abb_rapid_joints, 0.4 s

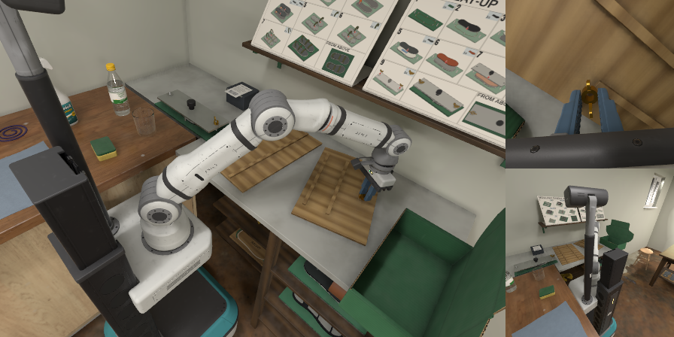R joints 38 40 69 0 70 -6, 569 -406 48, 0 -1 -100, 53 85 0, 19. Torso joints 408. Base. Camera -182 -516 711, 57 46 -68, 68 -73 8
MoveAbsJ [38.5,40.3,69.0,-0.2,70.4,-6.4], vmax, fine, tool0;
g_MoveTo 18.7;
Set_torso [407.9];
Set_base [0.0,0.0,0.0];

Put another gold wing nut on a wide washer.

MoveAbsJ [32.3,30.5,82.2,-0.2,67.3,-11.9], vmax, fine, tool0;
g_MoveTo 9.0;
